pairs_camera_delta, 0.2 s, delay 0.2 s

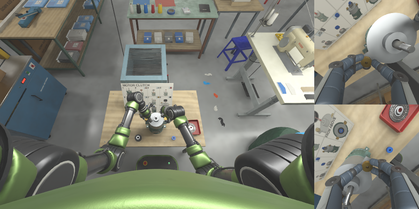R 62 102 938, 0 46 89, 66 67 -35, 15, tips 0 -17 145, 12 15 146, -12 16 146. L -80 105 937, 0 45 89, 74 60 -30, 16, tips 0 19 145, 12 -14 147, -12 -14 147. Base. Head 0 63. Camera 1824, 0 -45 -89

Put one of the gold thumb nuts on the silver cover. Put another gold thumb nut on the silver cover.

R: position x=+0 y=+1 z=-3 rotation rx=+0.1 ry=-19.6 rz=-38.6 grip=+13 thumb thumb_x=+0 thumb_y=-7 thumb_z=+0 index index_x=+0 index_y=+7 index_z=+0 middle middle_x=+0 middle_y=+7 middle_z=+0 | L: position x=+2 y=-1 z=-2 rotation rx=-0.4 ry=-19.4 rz=-38.5 grip=+14 thumb thumb_x=+0 thumb_y=+5 thumb_z=+0 index index_x=+0 index_y=-9 index_z=-1 middle middle_x=+0 middle_y=-10 middle_z=-1 | base forward=+0 left=+0 turn_left=+0.0
